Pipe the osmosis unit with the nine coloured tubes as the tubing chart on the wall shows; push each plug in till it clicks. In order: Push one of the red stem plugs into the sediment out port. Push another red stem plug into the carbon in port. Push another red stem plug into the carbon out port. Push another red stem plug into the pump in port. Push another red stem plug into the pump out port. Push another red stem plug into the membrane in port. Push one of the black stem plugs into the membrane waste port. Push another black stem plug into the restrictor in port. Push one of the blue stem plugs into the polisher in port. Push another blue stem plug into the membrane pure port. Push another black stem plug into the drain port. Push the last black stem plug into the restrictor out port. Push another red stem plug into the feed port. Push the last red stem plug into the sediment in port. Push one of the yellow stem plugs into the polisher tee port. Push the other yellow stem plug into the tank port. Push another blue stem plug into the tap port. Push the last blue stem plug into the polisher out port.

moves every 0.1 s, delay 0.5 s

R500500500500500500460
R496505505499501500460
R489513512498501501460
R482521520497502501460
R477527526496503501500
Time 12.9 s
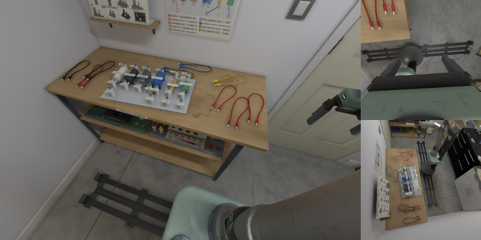C553 R620590311500600500595500468110e554514253

R473531531496503502500
R472532534495503502500
R471531535493502503500
R472530538490501504500
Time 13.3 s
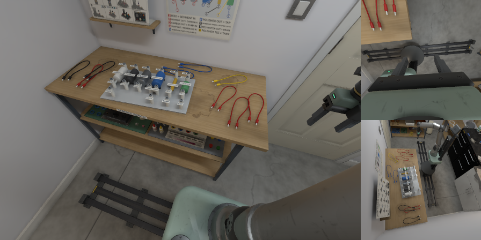C553 R617594315499600498594500467056e554514254

R473528539487501505500
R474527540485501506500
R475527540484500507500
R475527539483500508500
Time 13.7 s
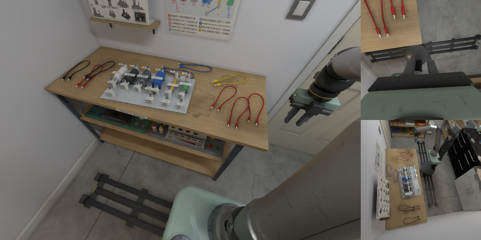C553 R605607329496599490593500463030e556516265

R476527535484500507500
R478527530486499506500
R481526521488500505500
R483526513490500505500
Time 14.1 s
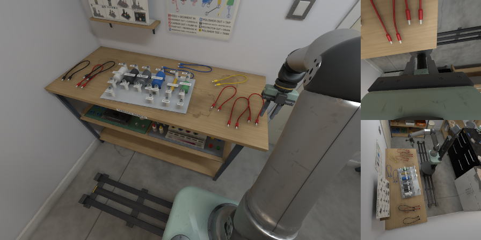C553 R593619346488595470592499462030e559525289

R487522504494500503500
R491517497497500501500
R495510495
R499505498
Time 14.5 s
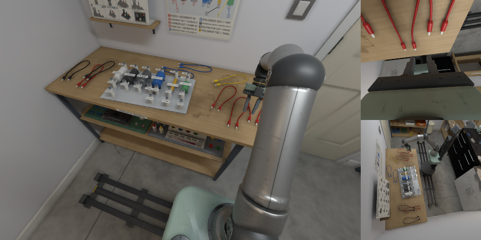C553 R583631361480583448593499463030e562544313

hold
R500500500
hold
R499504496500499501500
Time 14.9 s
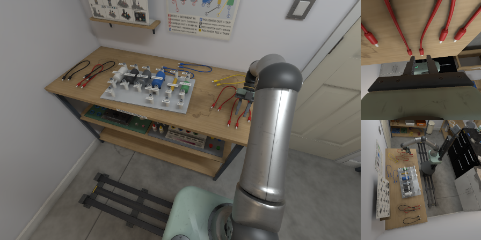C553 R578640362477577441593499463030e562554321

R498510491499499501500
R497514488499499501500
R496515488499499501500
R497514489
R497511491
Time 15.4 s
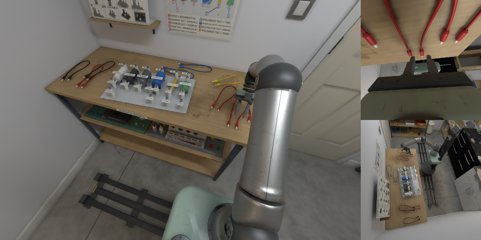C553 R578641361477578441593500462030e562554321

R498506494
R499503498
hold
hold
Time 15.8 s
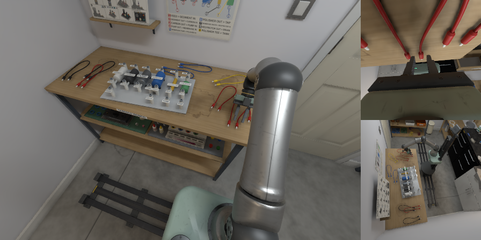C553 R577646357476576440593501464030e562554321

R500499500500500500470
hold
hold
hold
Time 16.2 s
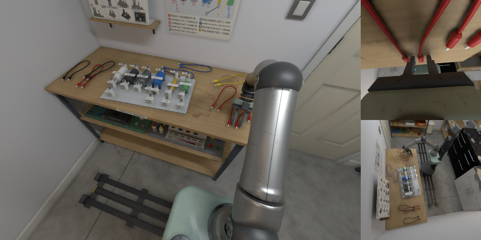C553 R576649354476576440593501464030e562553320

hold
hold
R501487503
R502473506
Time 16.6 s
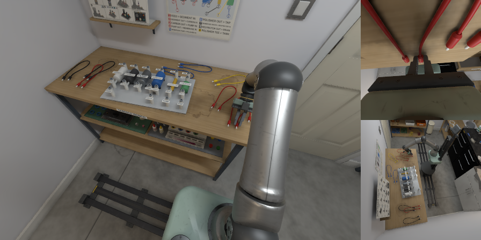C553 R576649354476576440593501464014e562553320

R501460506502500499500
R498453505504500498500
R492447504510501496500
R487446503515503494500
R483446502518503493500
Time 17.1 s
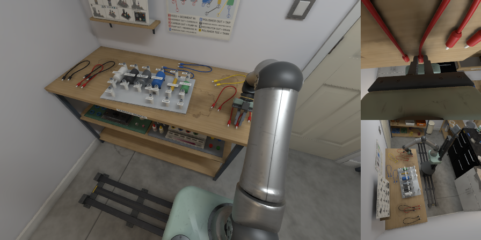C553 R576647354476576440593501464014e561552320

R481447502519503492500
R479448501519503492500
R477449501518503492500
R473450502517502492500
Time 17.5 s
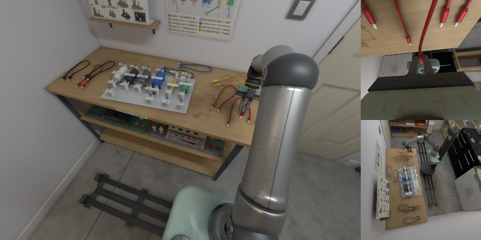C554 R575627357479582447593500463014e559542311

R470451502516501492500
R468452501515501493500
R467453501514500493500
R466454501514500493500
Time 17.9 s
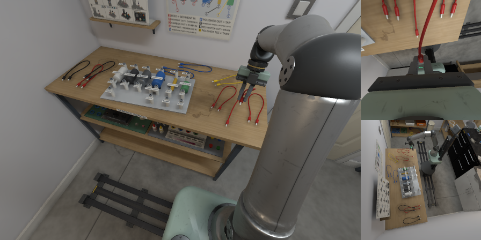C553 R567604358487595473591501459014e551525289

R465454502514500494500
R464454502513500494500
R464455501512499494500
R463455501512499494500
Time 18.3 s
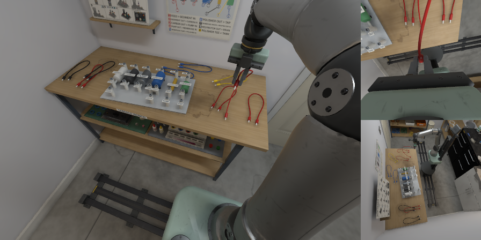C553 R554582358499600498590500457014e546517270

R462456501512499495500
R462457501512499495500
R464458501511499495500
R468463501510499495500
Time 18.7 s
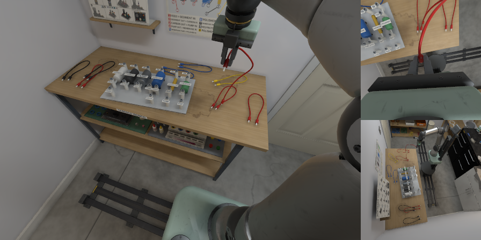C553 R538561359509598518590500457014e544515259

R471469502509499496500
R476474501507499497500
R482480500505500498500
R490489500503500499500
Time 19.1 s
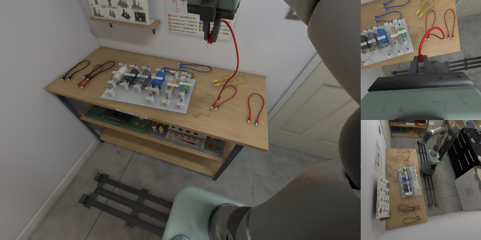C553 R522542359516592536591500458014e542514257

hold
hold
hold
hold
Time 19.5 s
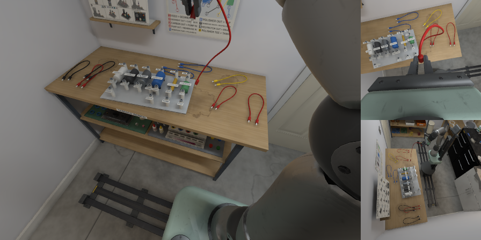C553 R509527359521585548591500460014e538515260

hold
R500500500500500499500 B500504500
B500511500
R498500501 B500519500
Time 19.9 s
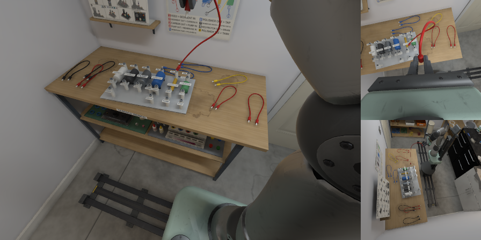C553 R506524359522584550591501460014e537516261

B500527500
B500535500
B500542500
B500548500
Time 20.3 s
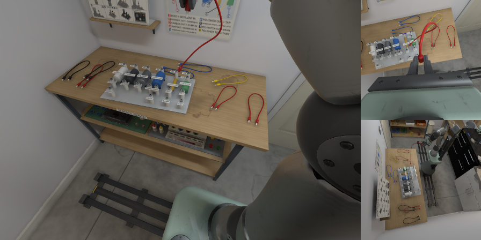C553 R507524359522584550591500460014e536516262

B500553500
B500558499
B499563499
B499566500
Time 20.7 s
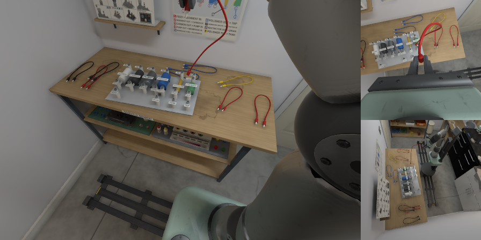C553 R506524360522584550592500460014e536516262

B500568500
B500569500
B500570500
B500569500
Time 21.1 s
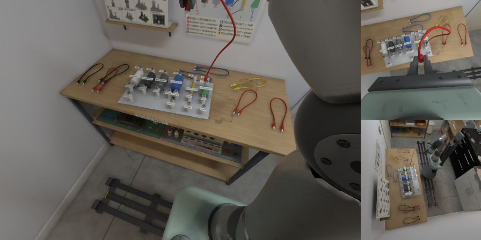C553 R506524360522584550591500460014e536516262

B499567500
B499565500
B500562499
B500557499
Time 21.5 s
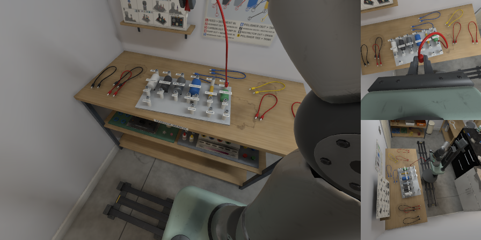C553 R506524360522584550591500460014e536516262

B500552500
B500546500
B500539500
B500532500
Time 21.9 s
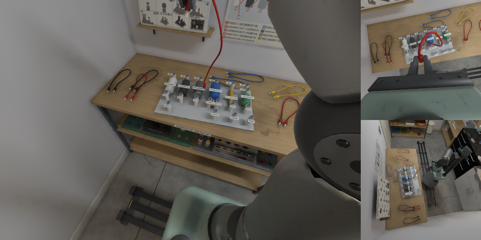C553 R506524360522584550591500460014e536516262

B500525500
B500517500
B500509500
hold
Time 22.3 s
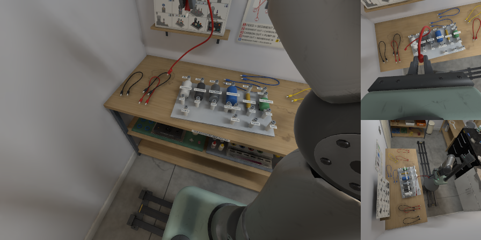C553 R506524360522584550591500460014e537516262

hold
hold
hold
hold
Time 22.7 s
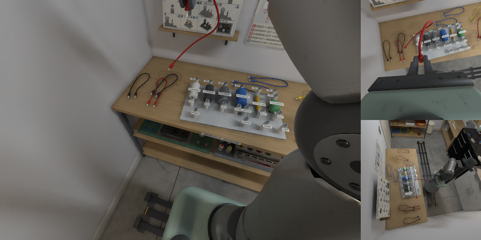C553 R506524360522584550591500460014e537516262

hold
hold
R490507506503501499500
R480515511505501498500
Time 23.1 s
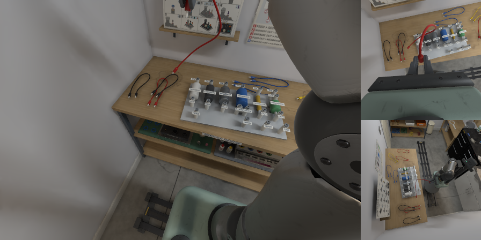C553 R506524360522584550591500460014e536516262

R473519514505501497500
R473517514
R474515512
R477513510
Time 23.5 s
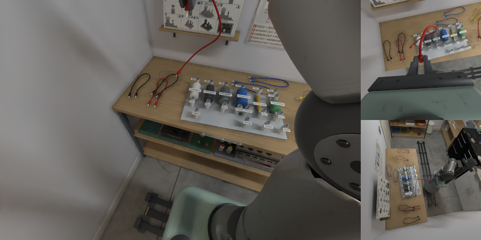C553 R506524360522584550591500460014e536516262

R482509508500499500500
R486507507499499501500
R492504503
R498501501
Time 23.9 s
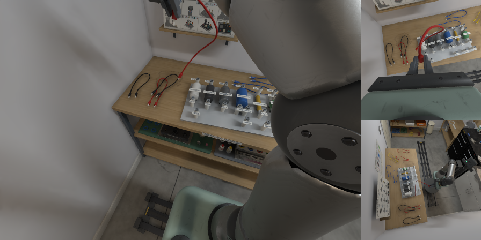C553 R496531365526580554591499458014e532517266

hold
hold
hold
hold
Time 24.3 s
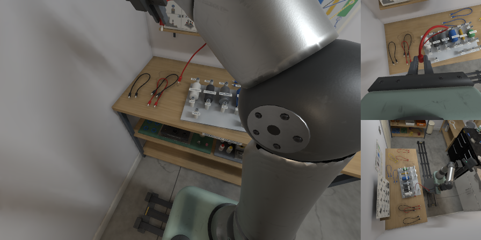C553 R488536369525581554591500459014e528519272

hold
hold
hold
hold
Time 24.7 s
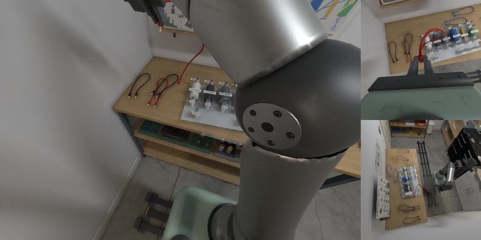C553 R487536369524581554591500459014e527520272

hold
hold
hold
hold
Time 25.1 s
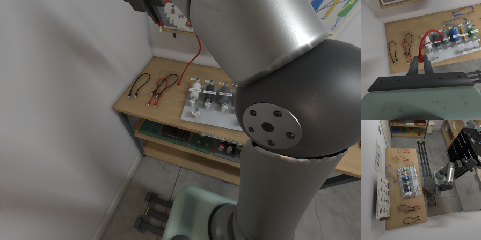C553 R487536369524581554591500459014e528520272

hold
hold
hold
hold
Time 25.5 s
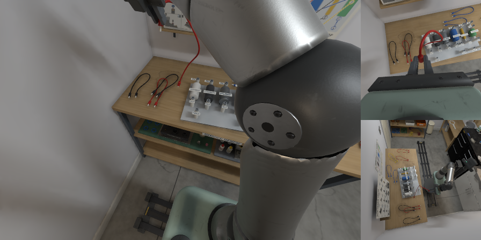C553 R487536369524581554591500459014e528520272

hold
R497500498
R493500496
R491500495
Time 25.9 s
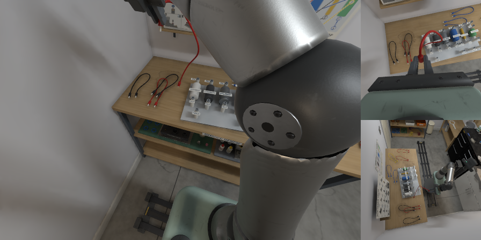C553 R487536369524581554591500459014e528520272

R492500495
R492500494
R492502494
R492514495
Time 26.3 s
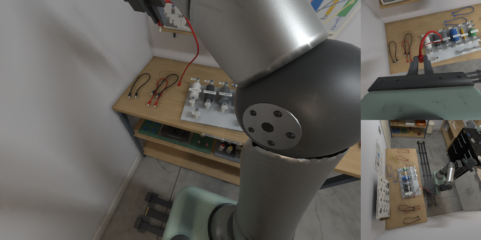C553 R487536369524581554591500459014e527520272

R492528495
R492541495500499499500
R493548495
R493553496
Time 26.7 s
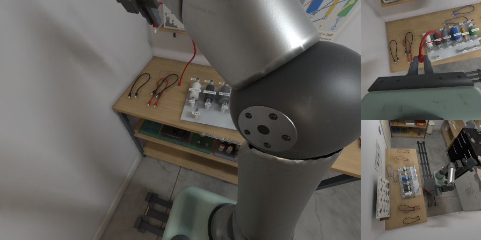C553 R483536366524581554591500459014e526520272

R494554496
R496554497
R499553499
R502553501
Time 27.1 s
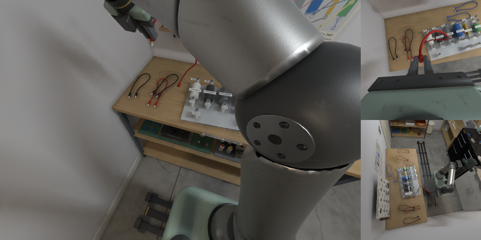C553 R480548364525581554591499459014e527519269

R504553502501500500500
R510551506504500499500
R517548510507500497500
R526541516509500496500
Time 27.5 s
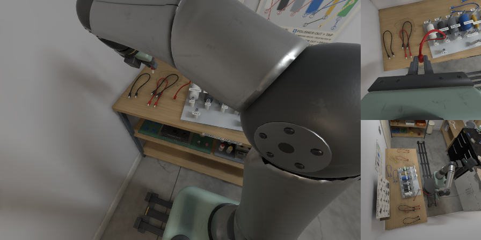C553 R477571363525580554591499460014e527518268

R533534521510500496500
R540523525511500496500
R543514526510499495500
R543509526509500495500
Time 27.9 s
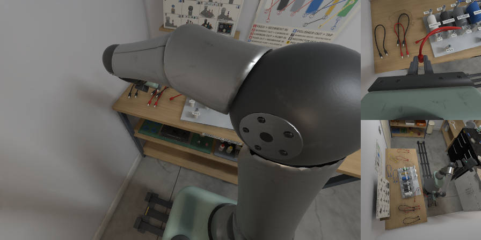C553 R479595364526579556591499459014e526520271

R542507526508500496500
R536508523506500498500
R530511518505500498500
R521512513
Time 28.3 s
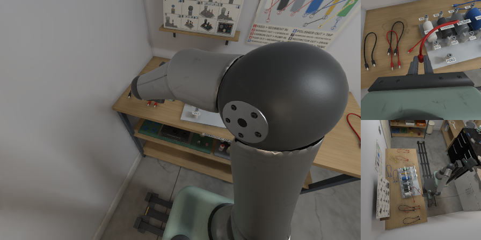C553 R494610373530568567591500459014e524521275

R513511509
R507507504501500500500
hold
hold
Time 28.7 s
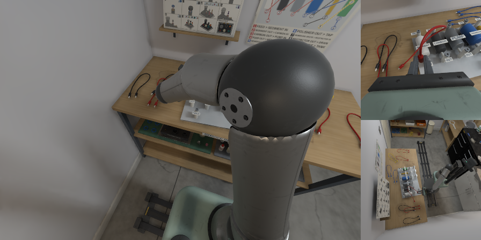C553 R511614384533558574591500459014e525522279

hold
R500500500
hold
hold
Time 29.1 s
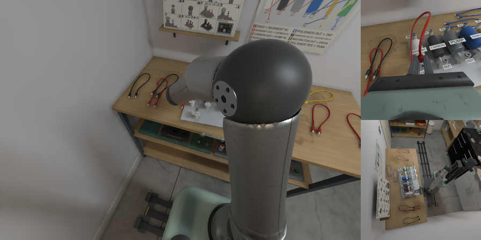C553 R518619388534555576591499459014e524524283

hold
R500501500
R500503500
R501504500
